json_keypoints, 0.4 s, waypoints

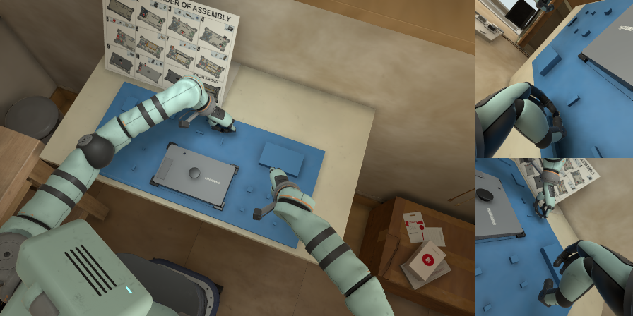R 492 -228 96, 0 0 -100, 91 42 0, 14, tips 14 21 90, 14 58 92, 5 37 63. L 635 -21 17, 0 0 -100, -17 99 0, 3, tips 15 -27 90, 15 -49 92, 6 -37 54. Base. Camera 197 -206 996, 35 10 -93, 36 -93 3
{"right": {"points": [492.1, -228.2, 215.7, 476.5, -235.6, 95.7, 507.6, -221.2, 95.7], "thumb": [14.0, 20.5, 90.3], "index": [14.4, 58.1, 91.8], "middle": [5.1, 36.7, 62.7]}, "left": {"points": [634.9, -20.5, 137.2, 633.1, -9.4, 17.2, 637.0, -32.0, 17.2], "thumb": [14.6, -27.4, 90.4], "index": [15.2, -49.2, 91.7], "middle": [5.6, -36.5, 54.4]}, "base": [0.0, 0.0, 0.000]}

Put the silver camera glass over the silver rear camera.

{"right": {"points": [492.1, -227.9, 215.7, 476.6, -235.4, 95.7, 507.6, -221.0, 95.7], "thumb": [14.0, 20.4, 90.3], "index": [13.6, 58.2, 91.0], "middle": [5.3, 36.7, 62.4]}, "left": {"points": [634.1, -20.0, 140.3, 632.5, -10.4, 20.3, 635.9, -30.1, 20.4], "thumb": [15.0, -31.5, 88.8], "index": [15.7, -45.2, 89.9], "middle": [5.5, -37.0, 53.4]}, "base": [0.2, 0.0, 0.000]}
